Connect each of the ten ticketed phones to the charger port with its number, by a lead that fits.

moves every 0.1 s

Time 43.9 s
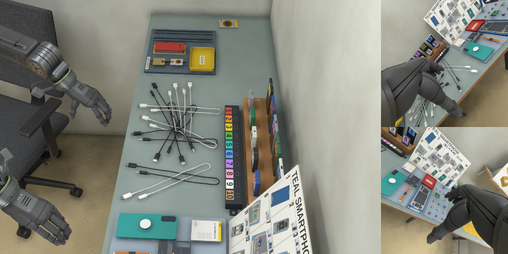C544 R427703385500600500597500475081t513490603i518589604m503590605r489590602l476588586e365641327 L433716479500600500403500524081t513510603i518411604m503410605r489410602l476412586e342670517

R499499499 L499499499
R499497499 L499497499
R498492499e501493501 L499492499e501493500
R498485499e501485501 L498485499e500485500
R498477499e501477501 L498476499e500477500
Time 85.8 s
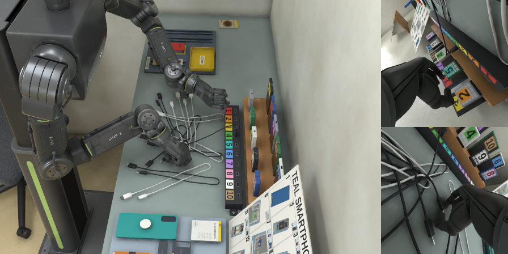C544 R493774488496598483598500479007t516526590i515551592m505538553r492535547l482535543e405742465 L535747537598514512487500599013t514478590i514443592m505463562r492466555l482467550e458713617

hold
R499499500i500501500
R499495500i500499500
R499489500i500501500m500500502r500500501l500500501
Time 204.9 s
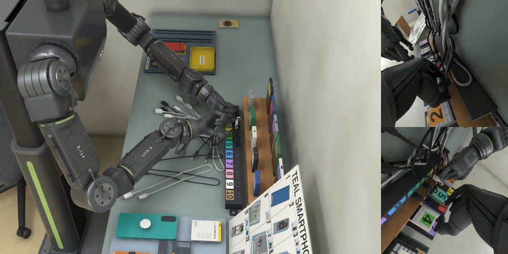C544 R534748502597514479522500598014t514521591i514558591m505537563r491534555l482532550e441734431 L543763533594533500499504600001t512469590i515449592m505462553r491464547l481465543e451726606

hold
hold
L499501501
L499499500
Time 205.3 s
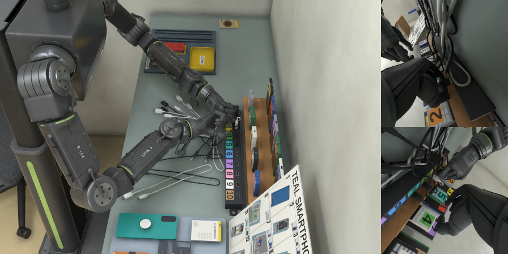C544 R534748502597514479522500598014t514521591i514558591m505537563r491534555l482532550e441734431 L543763533594533500499504600001t511469590i515448593m505462553r491464547l481465543e451726606

L499498500t507481487i506523484m500501502r500500501l501501502
Lt504495496i502508494m500502506r500501506
Lt503507500i500496499m500501506r500501505l501502506
Lt502509500i499494499m500500505r500502507l500501504
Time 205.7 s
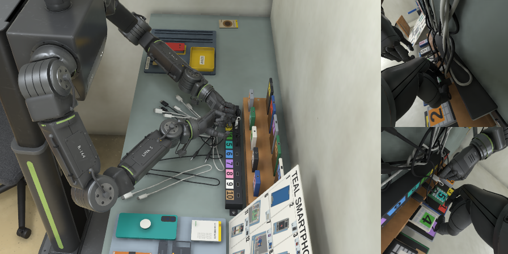C544 R535748502597514479522500598014t514521591i514558591m505537563r491534555l482532550e441734431 L543762533594534500499504600002t513471590i515448591m505464557r492465551l482466545e452726607

Lt501509501i499493500m500500505r500501504
Lt500505501m500500504l500500501
Lt500501500i500496500r500500501l500500501
L499499499i500498500
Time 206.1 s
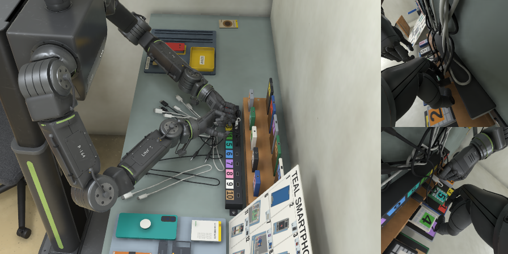C544 R534748502597514479522500598014t514521591i514558591m505537563r491534555l482532550e441734431 L543762533594534500499504600013t514479591i514442591m505464562r492466555l482467548e451725607

L499495498501502500500l500500501
L500492497502503500500
L501488497503504500500i499499501l501500501
L501488497503504500500
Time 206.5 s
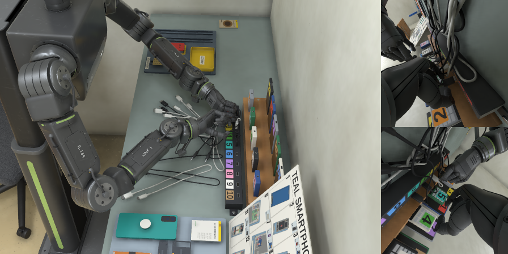C544 R534748502597514479522500598014t514521591i514558591m505537563r491534555l482532550e441734431 L543760532594534498502501600013t514478590i514442591m505464563r492466555l482467549e454723609

hold
L499496499501502500500i500501500
Li500502500
hold
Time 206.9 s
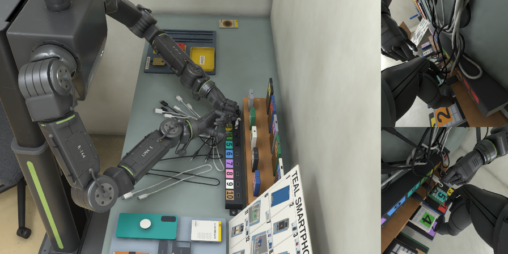C544 R534748502597514479522500598014t514521591i514558591m505537563r491534555l482532550e441734431 L543759532594534496504500600013t514478590i514443592m505464563r492466555l482467550e457720611

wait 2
L499498499
L499498498t500498500i500503500
Lt500496500i501505500
Lt500496500i501505500
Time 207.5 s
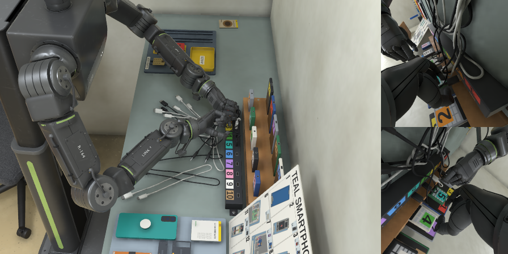C544 R535748502597514479522500598014t514521591i514558591m505537563r491534555l482532550e441734431 L543758532594534496504500600009t514476590i515446592m505464563r492466555l482467550e457720611

Lt500496500i501505500
Li500505500
Lt500498500i500505500
Lt500498500i500505500
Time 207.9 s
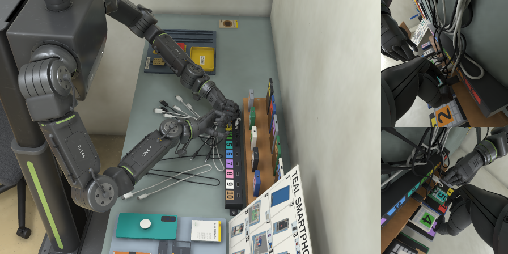C544 R535748502597514479522500598014t514521591i514558591m505537563r491534555l482532550e441734431 L543758532594534496504500600002t515473590i515452592m505464563r492466555l482467550e457720611

Lt500498500i501505500
Lt500497500i501505499
Lt500496497i501505496m500500499
Lt502483490i503516488m500500498r500500498l500500499
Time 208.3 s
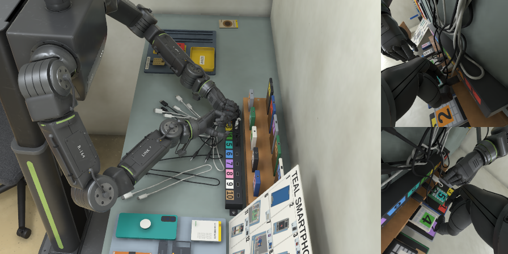C544 R534748502597514479522500598014t514521591i514558591m505537563r491534555l482532550e441734431 L543758532594534496504500600000t514472591i516455592m505464562r492466555l482467550e457720611

Lt504474481i506523479m500500497l500500498
Lt505472478i507524477m500500497r500500497
L499501500m500500497l501500498
L499503501t505471477i507525476m500500497r500500498l501500498
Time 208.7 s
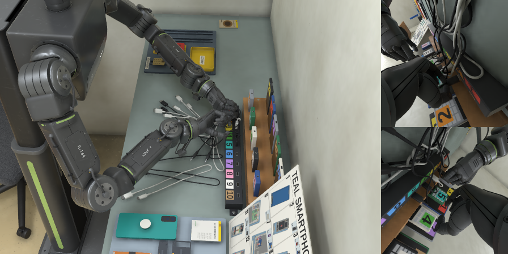C544 R534748502597514479522500598014t514521591i514558591m505537563r491534555l482532550e441734431 L543758532594534496504500600000t514471591i516455592m506463559r492466553l482467548e457720611

L499505502r500500498
L500506503t505471476i507526475m500500497r500500498l500500498
L500508503
L500509503i508527473m500500498r500500498l500500498
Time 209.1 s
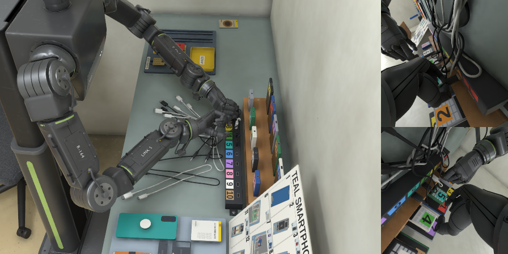C544 R534748502597514479522500598014t514521591i514558591m505537563r491534555l482532550e441734431 L543759533594533496504500600000t514469591i515453593m506463555r492467550l482466545e456720610

L499511503m500500498r500500498
L499509503
L499509502
R500500500 Lm500499499r500499499l500499499
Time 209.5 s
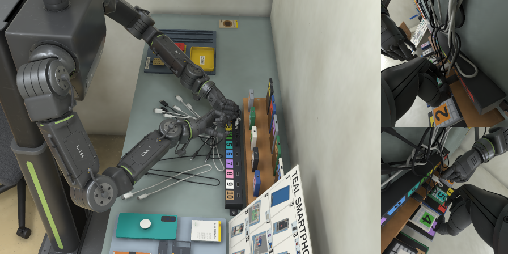C544 R534748502597514479522500598014t514521591i514558591m505537563r491534555l482532550e441734431 L543760533594533496504500600000t514468591i515452593m506463554r492467549l482466544e456721610

hold
hold
L499506501
L499503500
L499500500r500499499l500499499
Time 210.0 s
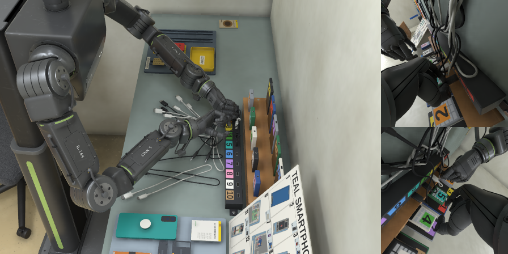C544 R534748502597514479522500598014t514521591i514558591m505537563r491534555l482532550e441734431 L543760533594533496504500600000t514468591i515452593m506462553r492466548l482466543e456721610

L499497500
hold
L499497500t506473477r499499500
Lt503480484i505522482m500500502r500500501l500500501
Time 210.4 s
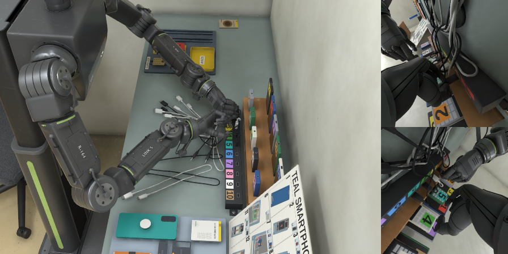C544 R535748502597514479522500598014t514521591i514558591m505537563r491534555l482532550e441734431 L543759533594534496504500600000t515468591i515453593m506462553r492465547l482465542e456720611

Lt500496495i501505495m500501506r500501505l501502504
Lt499508500i499491499m500500507r500502505l501502506
Lt498514502i498487500m500500504r500501506l500501504
Lt498515503i498486501m500500502l500500502
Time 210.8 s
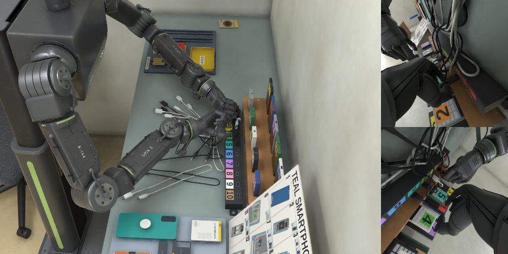C544 R535748502597514479522500598014t514521591i514558591m505537563r491534555l482532550e441734431 L543759533594534496504500600001t515470590i515451590m506463559r492466552l482467547e456720611

Lt499507500i499494501m500501503r500499503l500500501
Lt500501499i500499500r500500502l500500501
L498499499i500502500l500500501
L493497500l500500501
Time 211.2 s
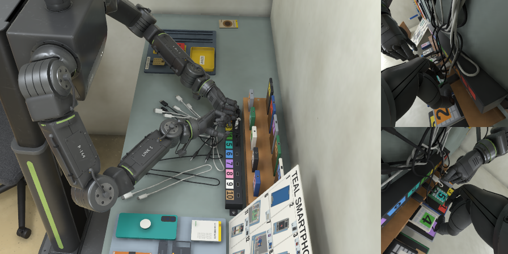C544 R535748502597514479522500598014t514521591i514558591m505537563r491534555l482532550e441734431 L543759533594534496504500600014t514480591i514442592m506464562r492466555l482466548e456720611

L487495500t500499500
L479492501l500501501e492494511
L475490501
L479492501
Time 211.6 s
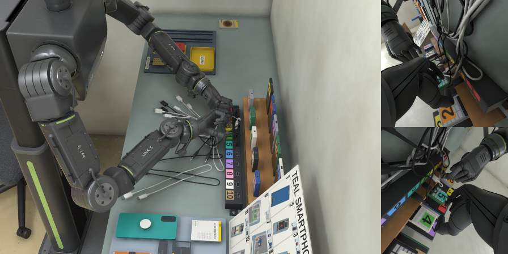C544 R535748502597514479522500598014t514521591i514558591m505537563r491534555l482532550e441734431 L539757534594534496504500600013t514479591i514443591m506464562r492466556l482467550e454718614

hold
hold
hold
hold
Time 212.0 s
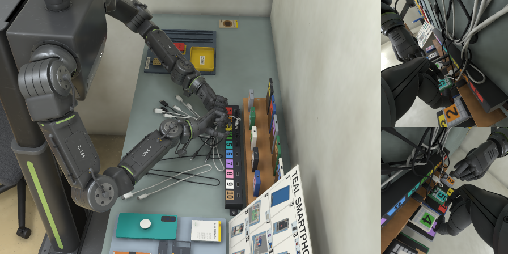C544 R535748502597514479522500598014t514521591i514558591m505537563r491534555l482532550e441734431 L535756534594534496504500600012t514478591i514443591m506464562r492466556l482467550e452718615

R496497502501500505500 L492494505500499498500
R492495504502499511500 L484488511500497497500
R489492507503499518500 L476481520500495494500
R486491508503498522500 L472478527500493492500
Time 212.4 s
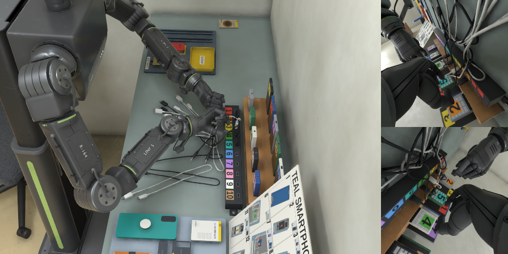C544 R533747503595523479521501598014t514521591i514558591m505537563r491534555l482532550e444731428 L531753537595532498502500600012t514478591i514443591m506464562r492466556l482467550e448717618

R485492509503498524500 L473479534500492489500
R484494510502497525500 L479484539500490488500
R484495510503498525500 L489493537501490487500
R484496510503498526500 L498501533501491489500
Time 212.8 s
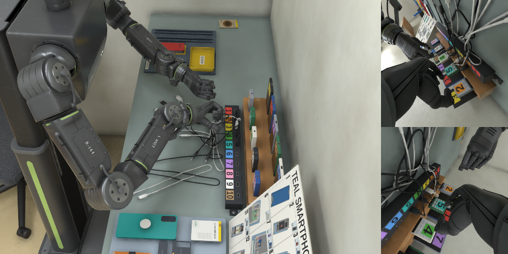C544 R529746506587545482519503598014t514521591i514558591m505537563r491534555l482532550e453726425 L525747547597522506494501600012t514478591i514443591m506464562r492466556l482467550e430718620

R485497510503498526500 L501505523
R485498509503498526500 L501504513501496497500
R485500510503498525500
R485501510503498525500
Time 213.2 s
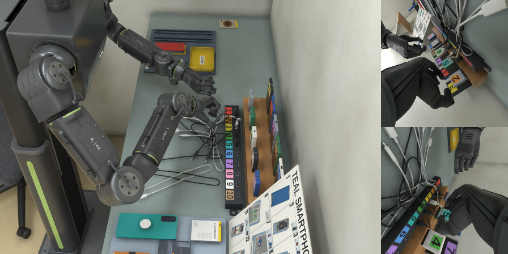C544 R523746509571569485516505599014t514521591i514558591m505537563r491534555l482532550e460721426 L525748554598514512488500599012t514478591i514443591m506464562r492466556l482467550e421723615

R486502510503498525500
R486504509503498526500
R486505509504498526500
R486507510504498526500 L499500499
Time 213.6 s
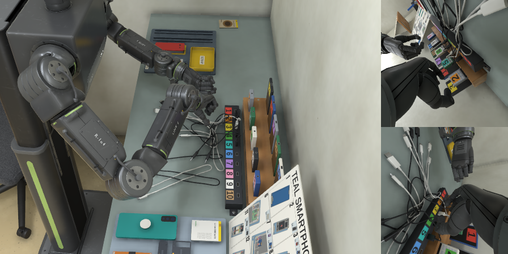C544 R517748513546588489511506599014t514521591i514558591m505537563r491534555l482532550e465719429 L525748555598514513487500599012t514478591i514443591m506464562r492466556l482467550e421723615

R486508510504498525500
R486510510503498525500t500499500i500501500
R487511509503498525500
R487513509503498525500
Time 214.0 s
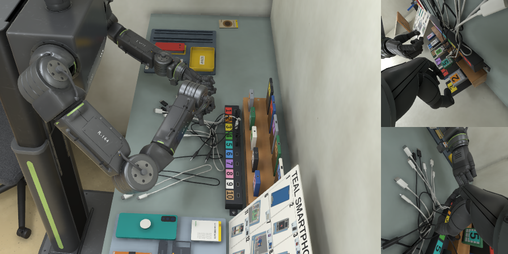C544 R513751516523597493508505600014t514521591i514558591m505537563r491534555l482532550e468718433 L525748554598514513487500599012t514478591i514443591m506464562r492466556l482467550e421723615

R487515509503498525500
R486517510503498525500e509497514
R486519510503498525500e511494513
R486520510503498525500e510495515
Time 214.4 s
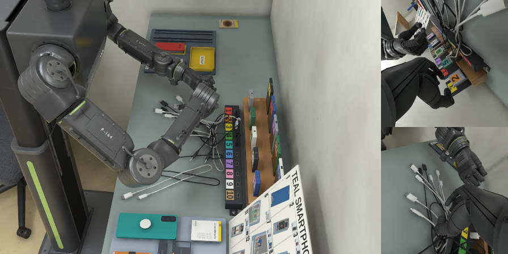C544 R508757520494600496504504600015t514520591i514559591m505537563r491534555l482532550e471717438 L525748554598514513487500599012t514478591i514443591m506464562r492466556l482467550e421723614

R486522509503499525500e510496517 Le500500499
R487523509503499524500e510496518 Le500500500
R488521508503499522500e510494517
R490518506503499518500e509495516 Le501500500
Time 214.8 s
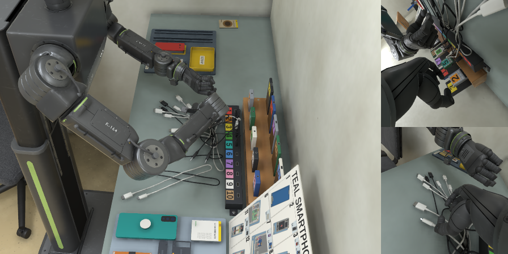C544 R502765523463593499501502600015t514520591i514559591m505537563r491534555l482532550e474716443 L525748555598514513487500599012t514478591i514443591m506464562r492466556l482467550e420723614

R493511504502499511500e506496511
hold
R498501500
hold
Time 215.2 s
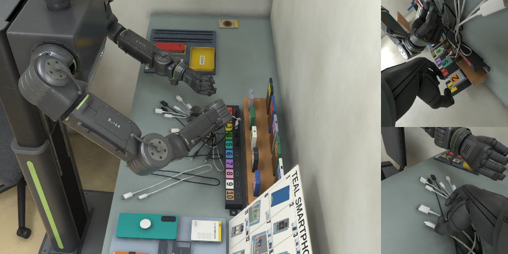C544 R500767525454589500500500600015t514520591i514559591m505537563r491534555l482532550e476715446 L525748554598514513487500599012t514478591i514443591m506464562r492466556l482467550e420723614

R499500499500500500500
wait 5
L499499499
hold
hold
R491500499t500501500
R483501499500499500500i500498500
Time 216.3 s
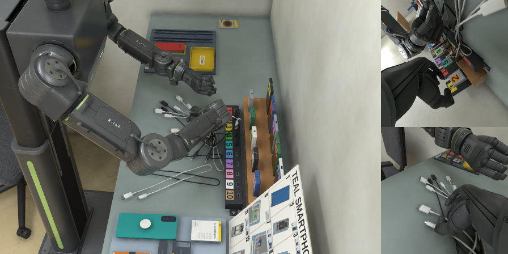C544 R500768525454589500500500600015t514520591i514559591m505537563r491534555l482532550e476715446 L525748554598514513487500599012t514478591i514443591m506464562r492466556l482467550e421723614

R475504499500498500500t500503499m500500499
R473507499t500501500m500500499
R478511499500498500500t500502499i500498499
R485513500t500499500i500500501m500500501 L499499499
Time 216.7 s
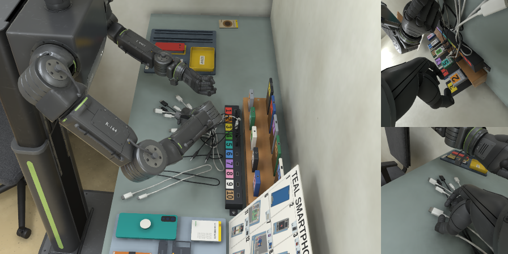C544 R492770524454589499498500600011t514523590i514556591m505537562r491534555l482532550e473717443 L525748554598514513487500599012t514478591i514443591m506464562r492466556l482467550e421723614

R493513500m500500501
R497512500t500499501i500501501
R499510499
R499507499
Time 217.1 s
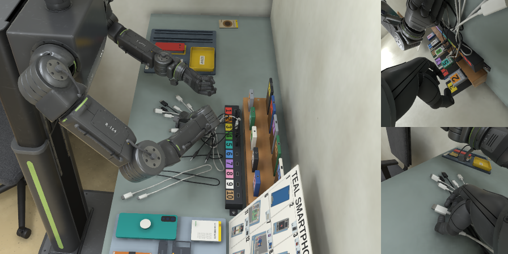C544 R491774525454589499498500600013t514522591i514557592m505537563r491534555l482532550e471719444 L525748554598514513487500599012t514478591i514443591m506464562r492466556l482467550e421723615

R499504499
hold
hold
Rt500503500i500497500
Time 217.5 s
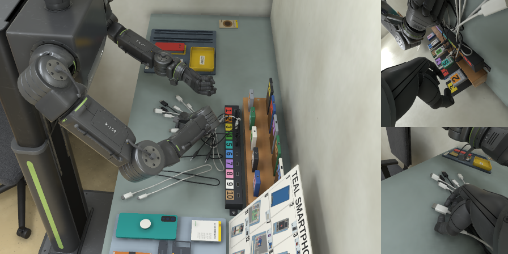C544 R491775524454589499498500600013t514522591i515557592m505537563r491534555l482532550e471719444 L525748554598514513487500599012t514478591i514443591m506464562r492466556l482467550e421723615

Rt500505500i500495500
hold
Ri501495500
Ri501495500
